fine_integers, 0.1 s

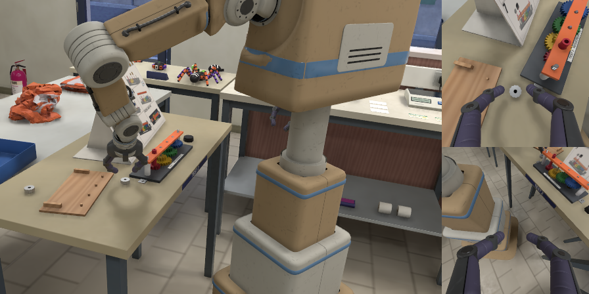R 225 -140 131, -4 64 -77, 100 6 -1, 38, tips 0 -27 146, 0 27 146. L 334 368 48, 51 -24 -83, -42 -91 1, 38, tips 0 27 146, 0 -27 147. Base. Camera -659 856 594, 70 -59 -39, -62 -78 7
22453,-14003,13072,-17587,-18637,-6293,3779,0,-2731,14615,0,2707,14637,33380,36808,4764,28156,-6222,8623,3758,0,2723,14636,0,-2695,14706,0,0,0

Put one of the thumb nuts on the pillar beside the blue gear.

22448,-13993,13074,-17585,-18634,-6295,3796,0,-2732,14651,0,2730,14637,33327,36839,3481,28227,-6154,8687,3749,0,2723,14641,0,-2687,14712,4,1,1
